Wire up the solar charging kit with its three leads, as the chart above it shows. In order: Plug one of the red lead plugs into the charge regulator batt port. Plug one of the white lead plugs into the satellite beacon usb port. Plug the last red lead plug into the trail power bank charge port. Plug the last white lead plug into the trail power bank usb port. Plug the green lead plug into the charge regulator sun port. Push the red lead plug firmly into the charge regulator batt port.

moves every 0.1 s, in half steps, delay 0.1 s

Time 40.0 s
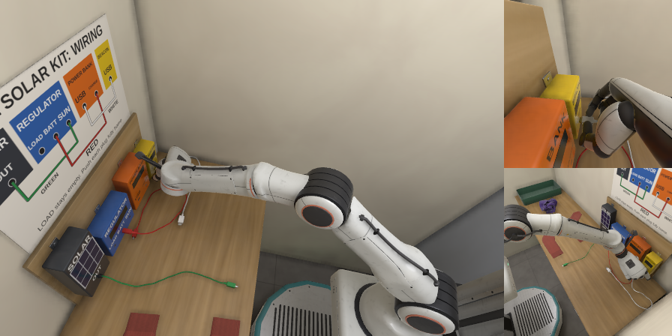C548 R444700410448583519532499595002t523550654i527582657m509564589r486561580l469559572e555603325

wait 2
R499494498
R499492498
R499490498t505521490r499501499
hold
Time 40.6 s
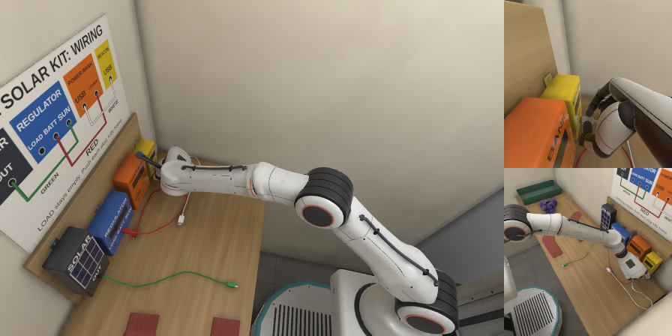C548 R444700410448583519532499595002t523550654i527582657m509564589r486561580l469559572e555603325

R496492498501500502500
hold
R494494499
R492494498
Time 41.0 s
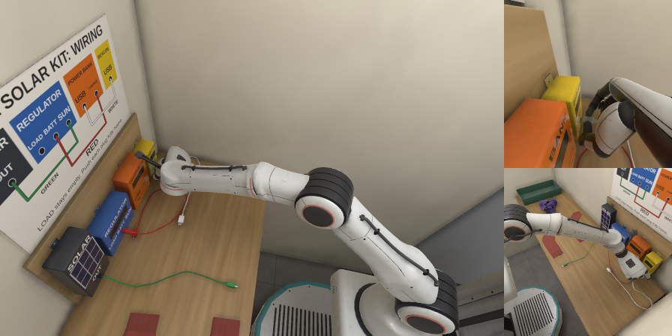C548 R444700410447583519532499595002t523550655i527583657m509564589r485561580l469559572e555603325

R490494499
R490496499
R492498498
R492498498
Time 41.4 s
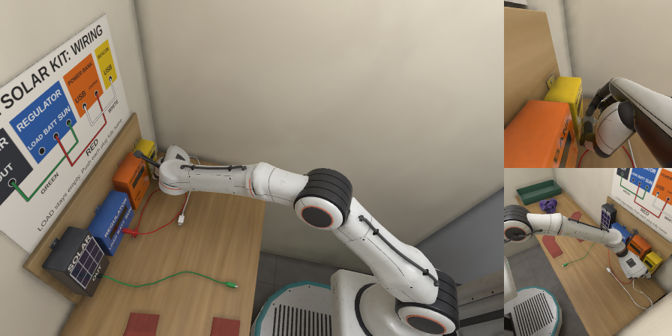C548 R443699410447583519532499595002t522550655i527583657m509564589r485561580l469559572e554603325

Rt507520489
hold
hold
hold
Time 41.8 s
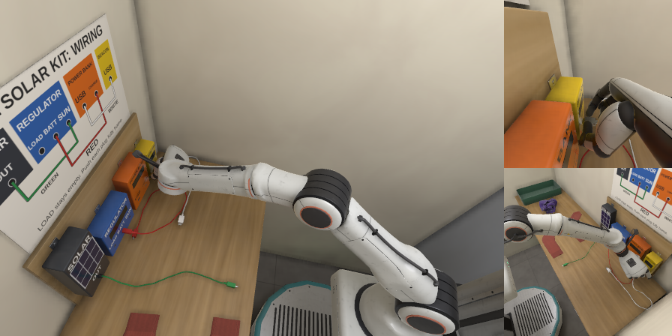C548 R442699410447583519532499595002t523550654i527583657m509564589r485561580l469559572e554604325

hold
hold
hold
R501500497t505519491i502481489r500500499
